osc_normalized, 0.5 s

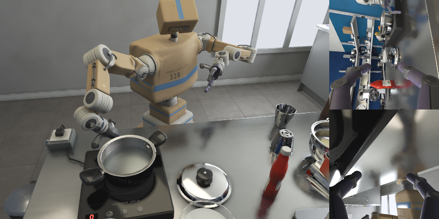R 240 -547 40, -2 61 -79, -100 1 3, 85, tips 0 -51 146, 0 51 146. L 368 -133 178, 27 -95 -17, -21 12 -97, 50, tips 0 34 146, 0 -33 147. Camera 893 -1002 715, -56 61 -56, 74 67 0

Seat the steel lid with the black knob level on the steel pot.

[0.002, -0.004, 0.000, 0.000, 0.000, 0.000, -0.44, 0.000, 0.000, 0.000, 0.000, 0.000, 0.000, 0.000, 0.000, 0.000, 0.000, 0.000, 0.000, 0.20, 0.000, 0.000, 0.000, 0.000, 0.000, 0.000]
